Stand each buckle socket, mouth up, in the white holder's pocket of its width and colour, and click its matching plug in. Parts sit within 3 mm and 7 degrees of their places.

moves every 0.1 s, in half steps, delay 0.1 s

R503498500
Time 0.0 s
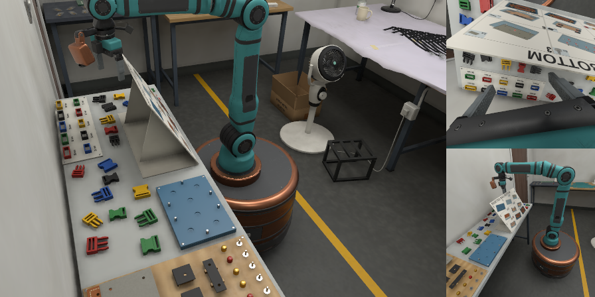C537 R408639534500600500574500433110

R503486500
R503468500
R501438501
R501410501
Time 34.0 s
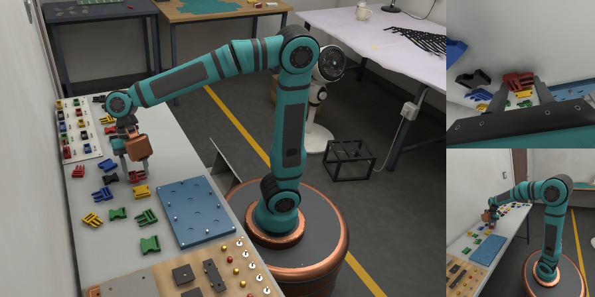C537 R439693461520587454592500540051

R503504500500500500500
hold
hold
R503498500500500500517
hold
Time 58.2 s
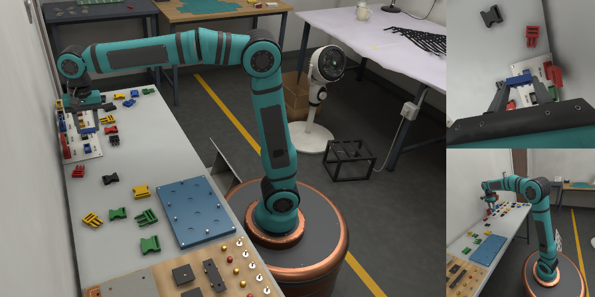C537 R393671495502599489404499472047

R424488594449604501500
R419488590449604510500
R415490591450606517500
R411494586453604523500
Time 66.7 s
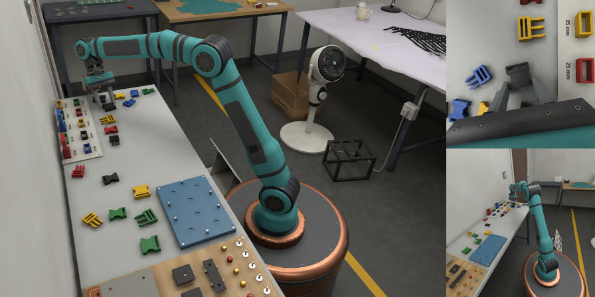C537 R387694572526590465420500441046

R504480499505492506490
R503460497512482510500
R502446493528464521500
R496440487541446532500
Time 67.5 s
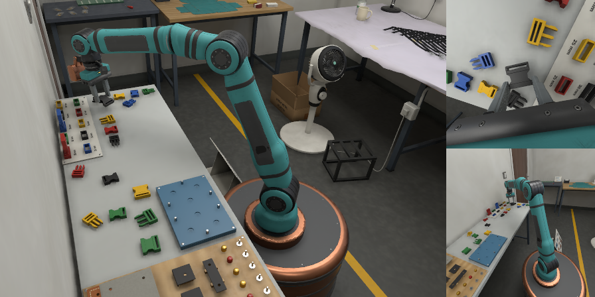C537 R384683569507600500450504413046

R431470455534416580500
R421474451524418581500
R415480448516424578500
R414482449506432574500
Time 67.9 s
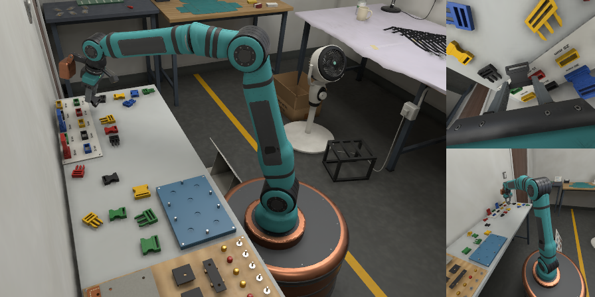C537 R373679562463592511492508401046

R415488454499440566500
R418490456494446561500
R421494459490452553500
R425498464487458548500
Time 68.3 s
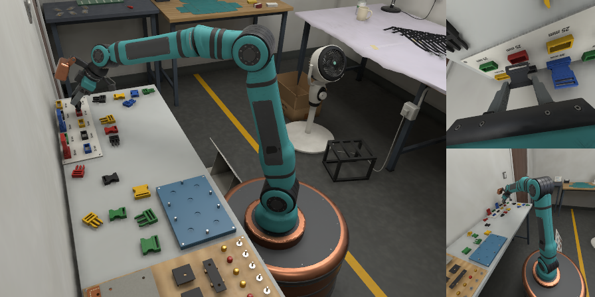C537 R361678554435576495519510402046

R434502471487466539500
R446506477489474529500
R462504483491482520500
R479502489494490511500
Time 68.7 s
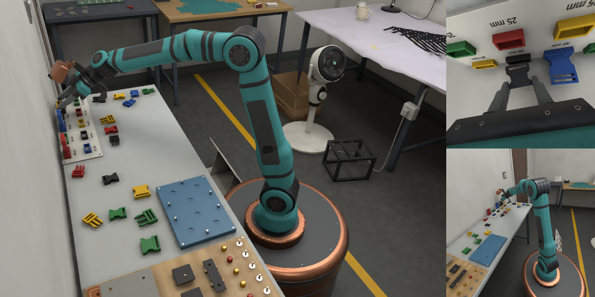C537 R349678548423558475538510408046

hold
R501498499
R503498500
hold
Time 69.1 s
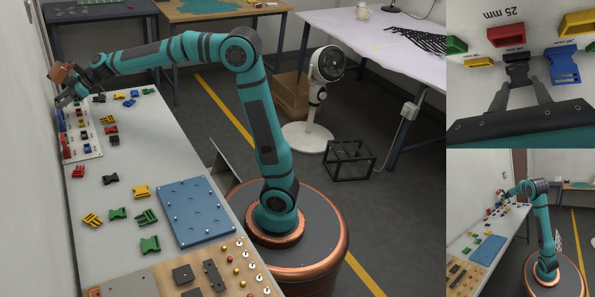C537 R347679547422555471540510409046

hold
R501504499
R501512499
R500512494
R497508491
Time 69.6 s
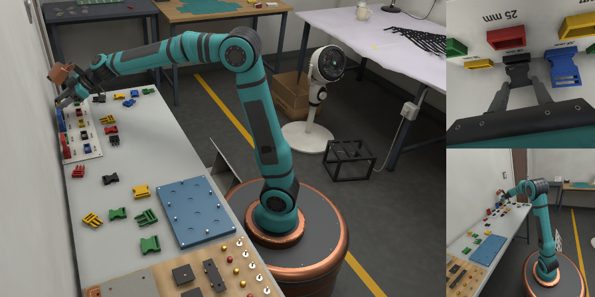C537 R347680547422555471540510409046

R500504494496500501500
R501510499491500505500
R505518506481500509500
R508520509474500516500
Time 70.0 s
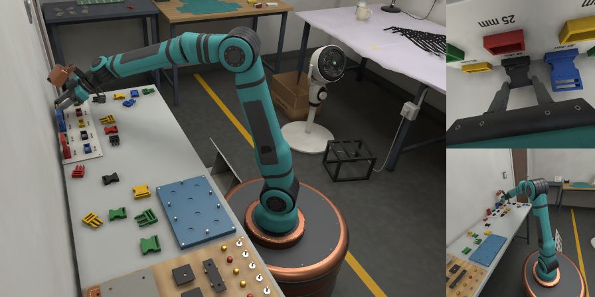C537 R347682547421553470540508409046

R508516509477500513500
hold
hold
R503500500
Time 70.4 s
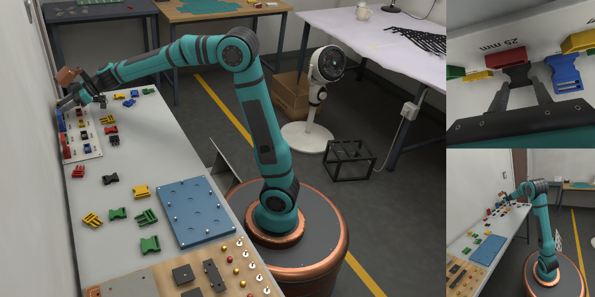C537 R348684548417544465539500408046

hold
hold
R503500500500500500515
hold
hold
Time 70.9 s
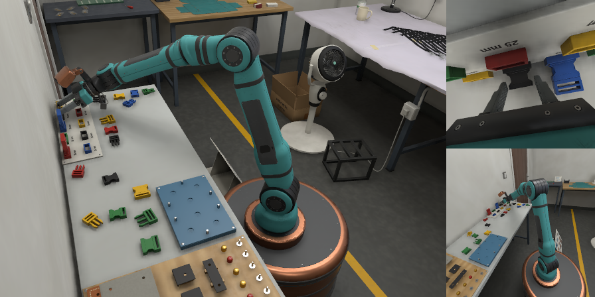C537 R348685548417544465539500408061

hold
R508488503
R518476508500500497500
R540470525502502496500
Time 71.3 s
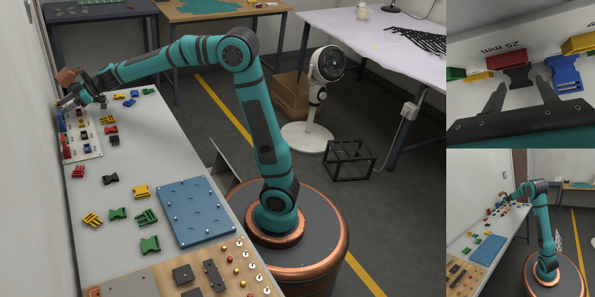C537 R348684548417544465539500408061

R569474550502504493500
R595488575505508490500
R613498597506512486500
R618506608508516482500
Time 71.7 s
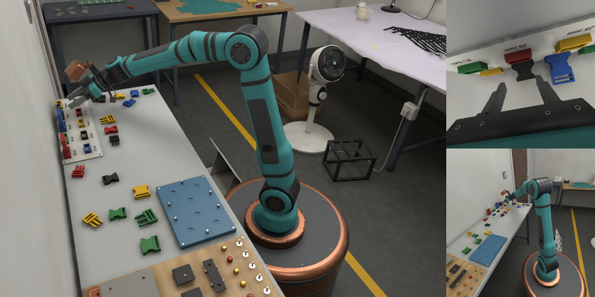C537 R358681556418547467537500407061

R615510617506520478500
R597516615506522475500
R573520610508522473500
R542524592508520476500
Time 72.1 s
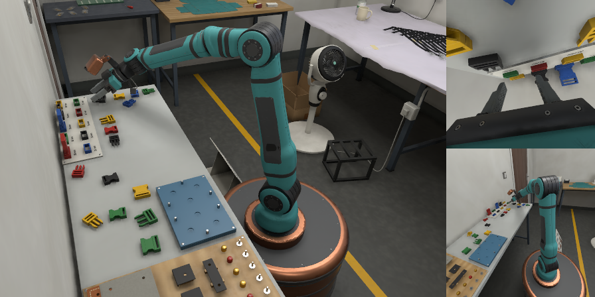C537 R375683574421557477528499404061

R515526568506516480500
R500522544503512486500
hold
hold
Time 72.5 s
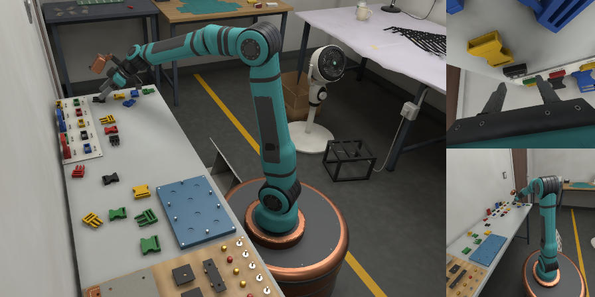C537 R377687585426566485519500402061

hold
hold
R501514501
R499530501
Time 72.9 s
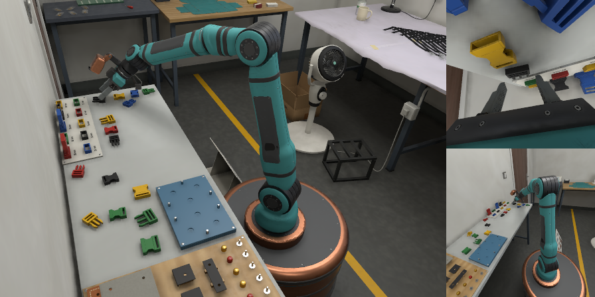C537 R377688585427567486518500402061

R499532501
R500524500
R503510500
R503502500500500500460
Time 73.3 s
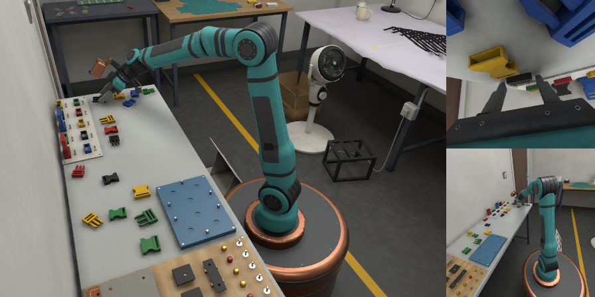C537 R377693585427567486519500402061

R503498500500500500460
R503498500500500500460
R503498500500500500490
R503496500500502500490
R500484497502508496490
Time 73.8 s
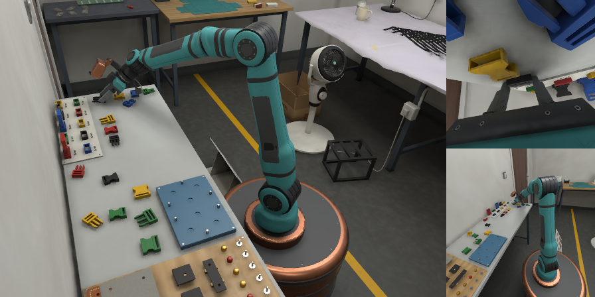C537 R377693585427567486519500402047

R497470494502516493500
R493460487502526484500
R489460483501538480500
R486462480501546475500
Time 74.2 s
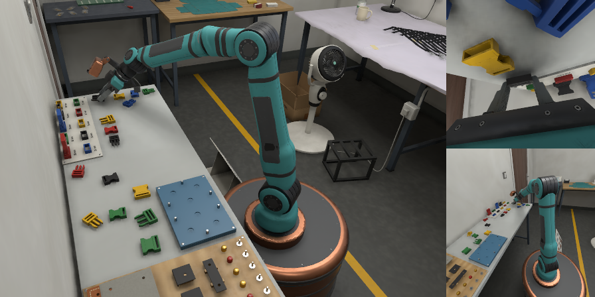C537 R376690584429570491512500401047

R484464477499552473500
R484466477497556470500
R481468477494560470500
R480470475491568467500
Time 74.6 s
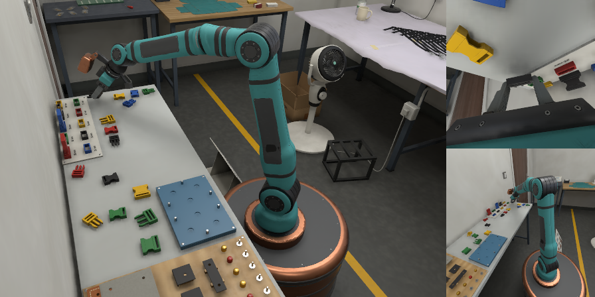C537 R374685581440579508486499401047

R477470470484580463500
R474468464477590458500
R470468459469600458500
R467468457462604459500
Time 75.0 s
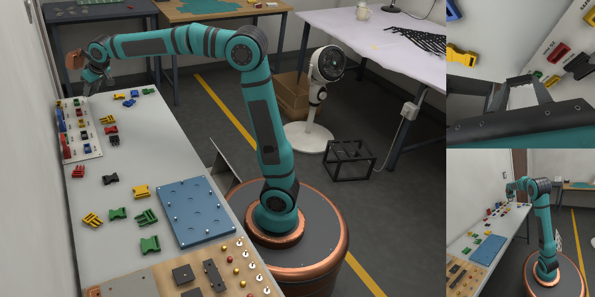C537 R370681576462590521449498414047

R467472454454608463500
R465474451449608469500
R466476449443608477500
R466476449440608485500
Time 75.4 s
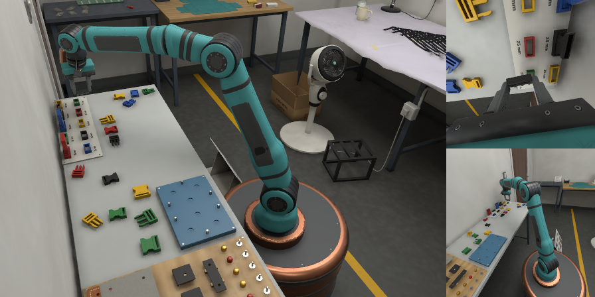C537 R364677569492599512410498456047

R468476451438608495500
R466478452438608504500
R465480451439608514500
R463480452441608522500
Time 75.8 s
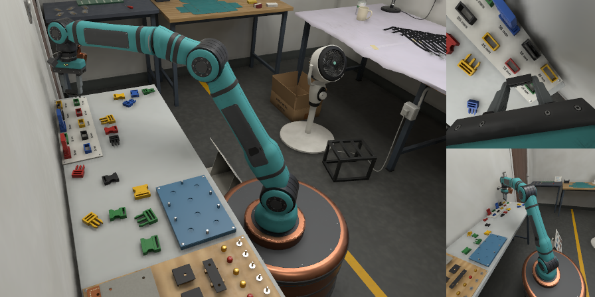C537 R359674561496599483401499514047

R463482452447606531500
R466486455452602537500
R471488461462594538500
R477492470471580536500
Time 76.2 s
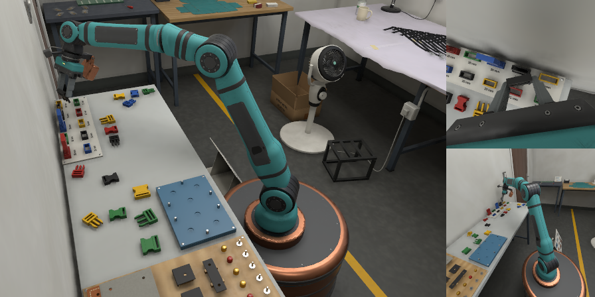C537 R353672553469588465425499566047

R484498477481562529500
R488504484487544521500
R495504491493526513500
R500500497496514507500
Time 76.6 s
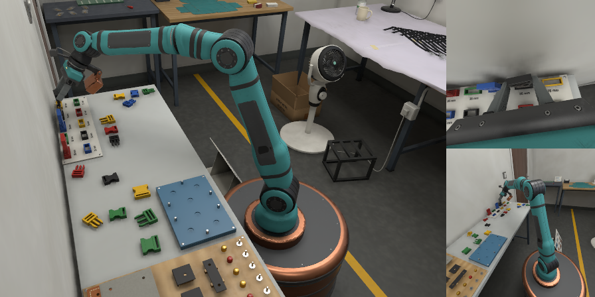C537 R349672549443577471455500589047

R503498500
hold
hold
R503500500499500501500
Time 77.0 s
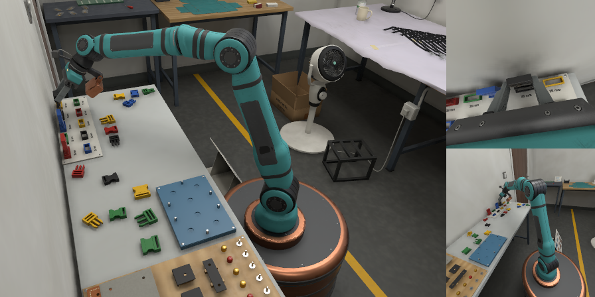C537 R349672548439575473460500592047

R504506499
R504514499
R503518500
R503514500
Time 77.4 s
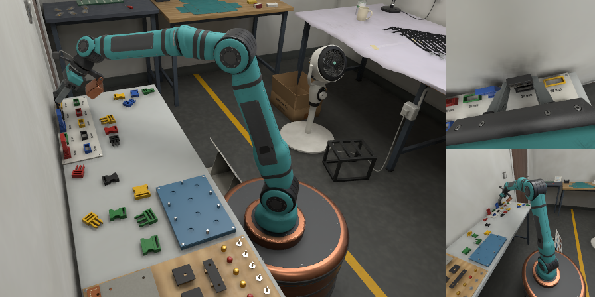C537 R349674548439574473460501592047

hold
hold
hold
hold
R503512500
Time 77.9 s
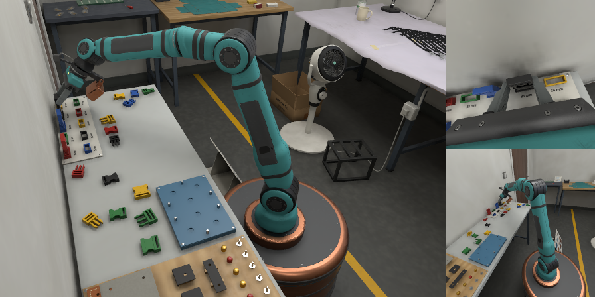C537 R349676548439574473460501592047

R503528500
R503542500
R503544500
R503532500
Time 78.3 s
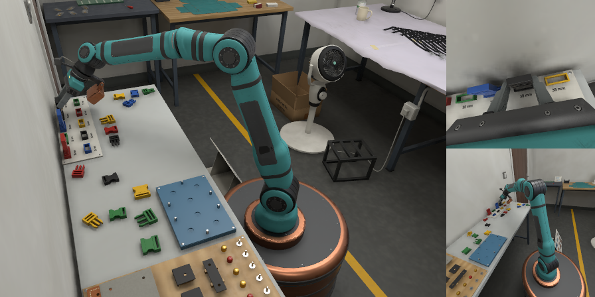C537 R349680548439574473460501592047

R503520500499500499500
R501504499
R501490499
R501486499
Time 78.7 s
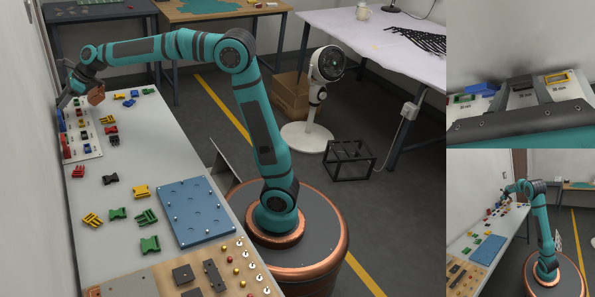C537 R349681548437573473460500592047

R501486499
hold
hold
hold
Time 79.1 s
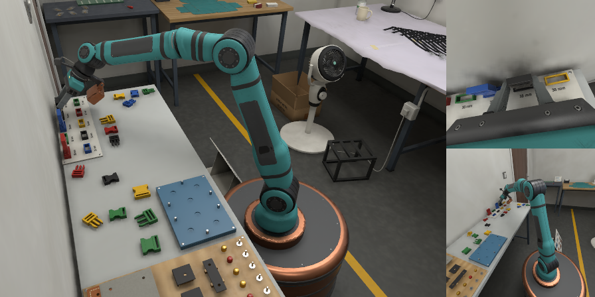C537 R349680548439574473460501592047

hold
R504502499
R504508499
hold
R501506499499498499515
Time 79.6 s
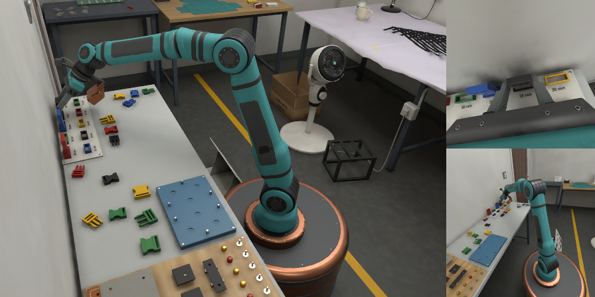C537 R349680548438574473460501592047

hold
hold
R503498500499500501500
R504492502
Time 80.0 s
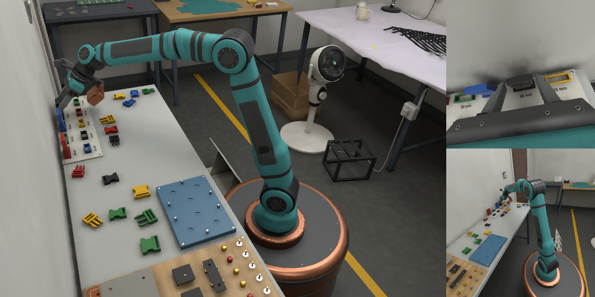C537 R349681548439574472460501591062

R507470502
R508442503
R511404503
R516374502501496499500
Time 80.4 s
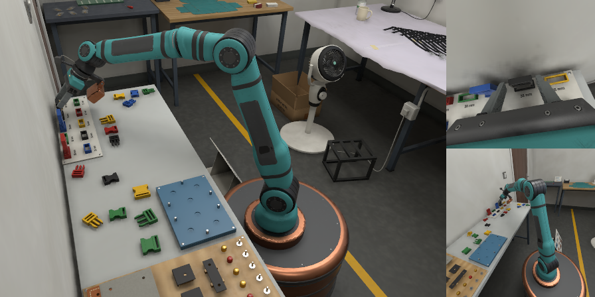C537 R349676548439574472460501592062

R527364488503480494500
R541372470507458487500
R557404449513430482500
R569438433519408477500
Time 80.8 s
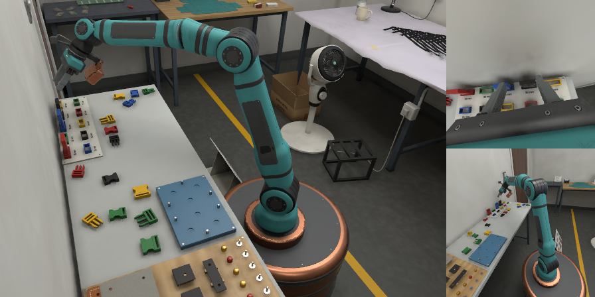C537 R353657546445577467449501586062

R577468422525396477500
R580484416529390478500
R582494415532388481500
R582498415536386486500
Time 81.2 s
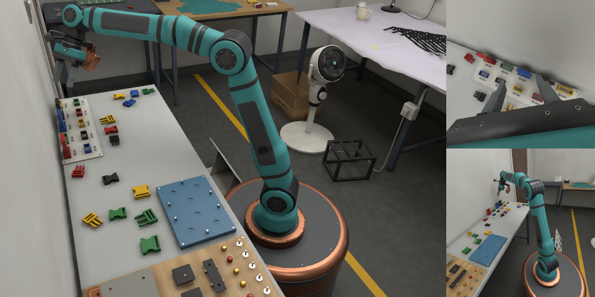C537 R364651535477587457412500547062

R580502416536386491500
R580506413537386495500
R580508413537386504500
R580510413536386510500
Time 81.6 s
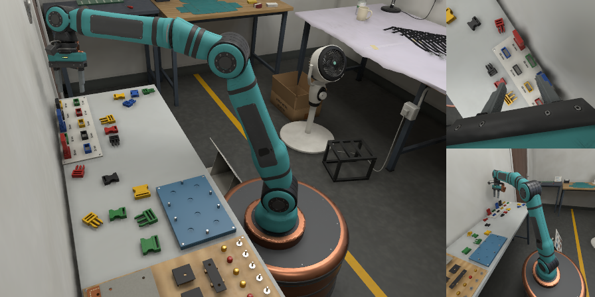C537 R377652521504595470401500488062

R580512416533388515500
R579514418532388519500
R579516418528388523500
R579516418523388528500
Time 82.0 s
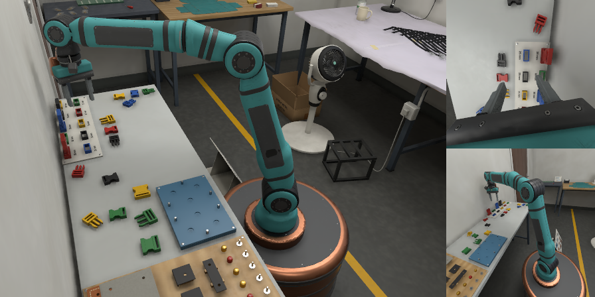C537 R389655508507599492426500433062

R578518416519388532500
R578520416513388534500
R578522416507390537500
R579524415503390538500
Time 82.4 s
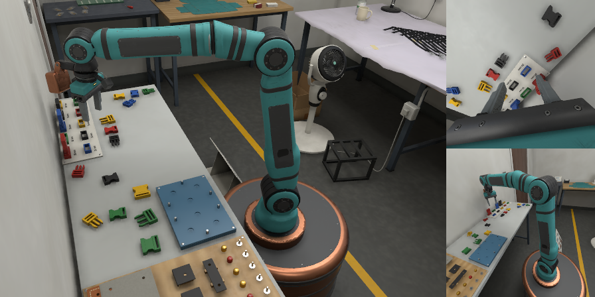C537 R401658495491600503479501402062

R578526416495390538500
R578528416490388536500
R578530416483388535500
R578532416479390533500
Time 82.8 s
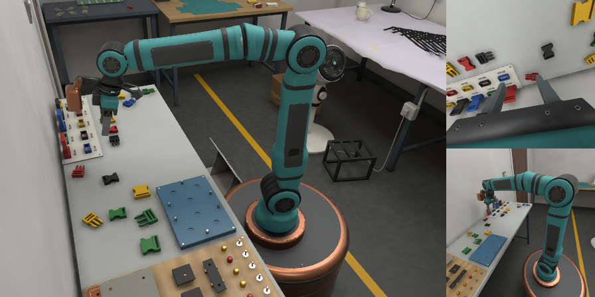C537 R413663482474596490538501408062

R576532415475390529500
R576536415471390525500
R575540416465390519500
R575544416463390513500
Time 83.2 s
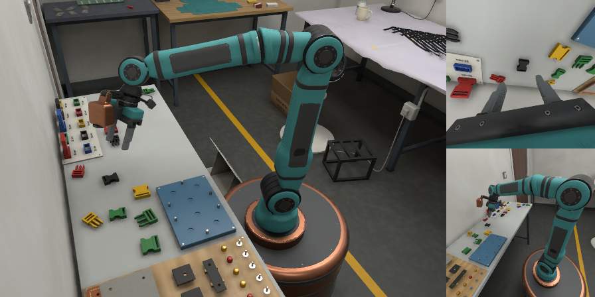C537 R425669469474589462584501446062

R573548417462392509500
R570554420462394503500
R564558428465406500500
R554560441469418496500
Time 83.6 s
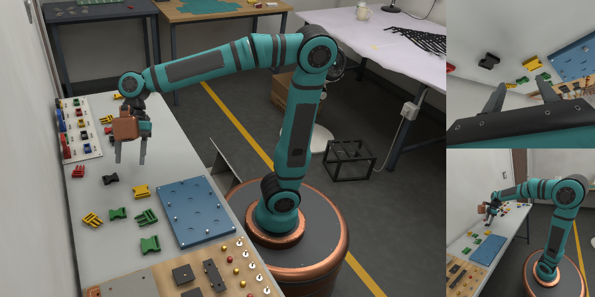C537 R435676457496580440600500494062

R541558456476440495500
R526552473485460495500
R516536485
hold
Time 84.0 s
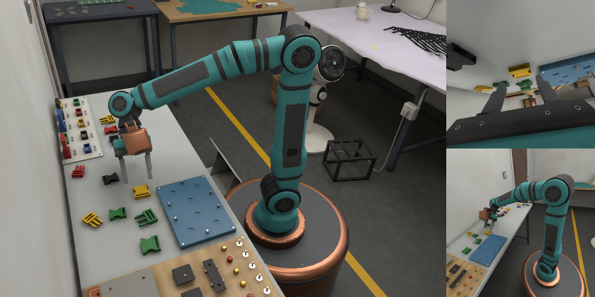C537 R442687449523571433594501533062

hold
hold
hold
hold
hold
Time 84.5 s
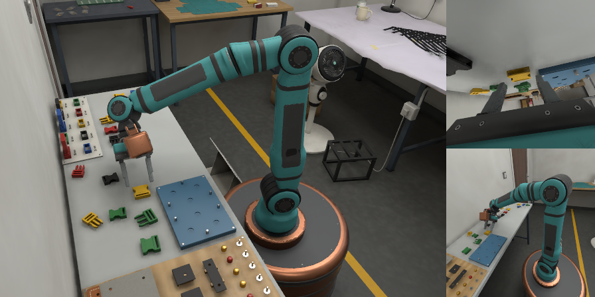C537 R443688449525570433594501535062

R501514499
R503528500
R503530500
R501520501
R503510500
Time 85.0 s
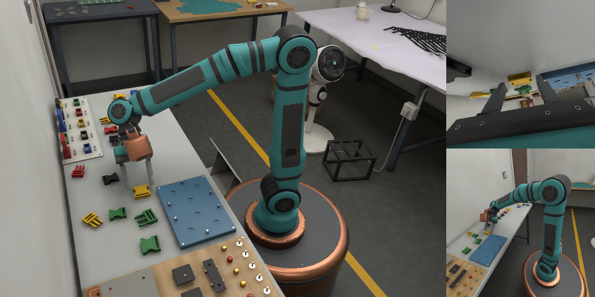C537 R443692448525570433594500535062

R503504500500500500460
R503500500500500500460
R503498500500500500460
R503498500500500500490
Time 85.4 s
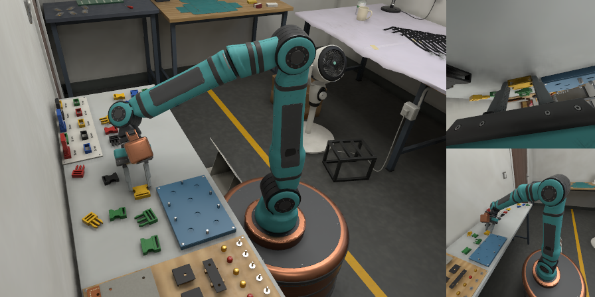C537 R443693449525570433594500535046

R503496503500502500490
R504484513503510500490
R502472528507522502500
R501462554514544503500
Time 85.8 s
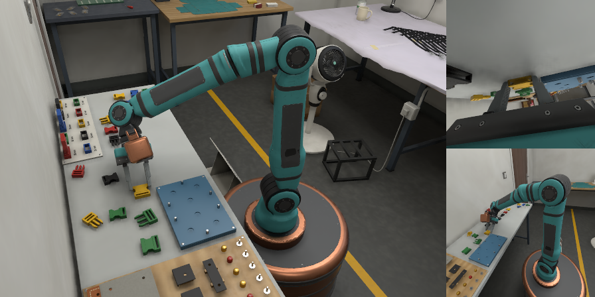C537 R443692449524570433594500533046

R498462579521564502500
R491464602527584499500
R485468616531596498500
R478472620533604494500
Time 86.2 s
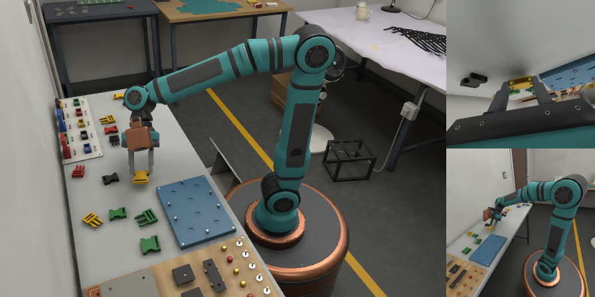C537 R442687461501577436600498499046

R471474621533606488500
R464476619532608484500
R458480619529608481500
R453480616525608477500
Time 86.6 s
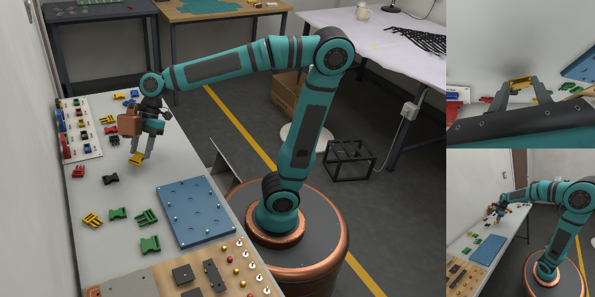C537 R438684478479586455587496451046

R448482614522608474500
R443484611516608471500
R439486610512608469500
R434486608508608468500
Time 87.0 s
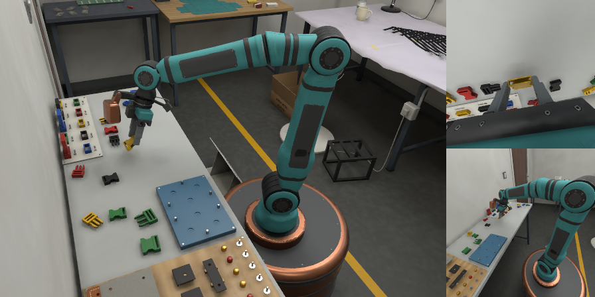C537 R429681497473595483539495408046

R430488607504608466500
R426490605498608466500
R420490602491608467500
R418492599487608468500
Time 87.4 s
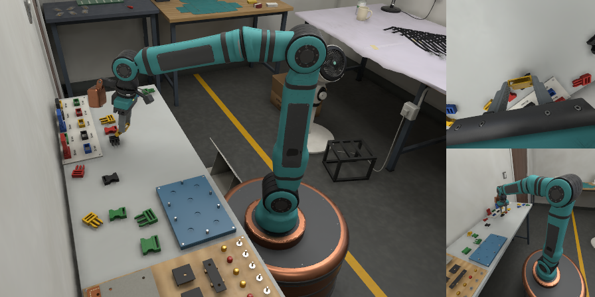C537 R418679514486599496480493402046

R414492598481608471500
R411492595478606474500
R408492592475606479500
R404494590472604482500
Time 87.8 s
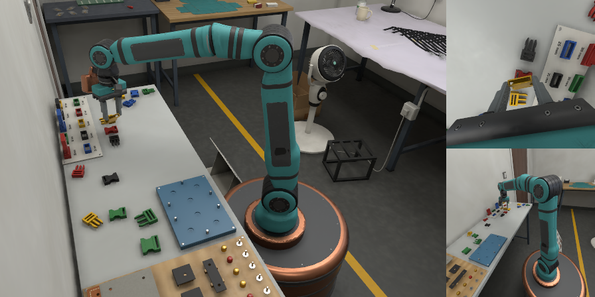C537 R404678529498600491428492431046

R401494588471604486500
R397494586468604492500
R393494582468604498500
R390494579467604503500
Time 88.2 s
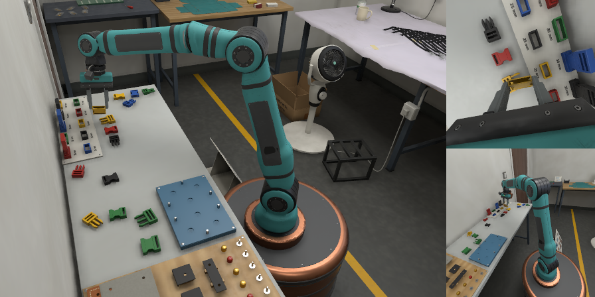C537 R387678542496597476402491482046

R386496577467602506500
R382496576469602510500
R379498573471602513500
R376498567475600518500
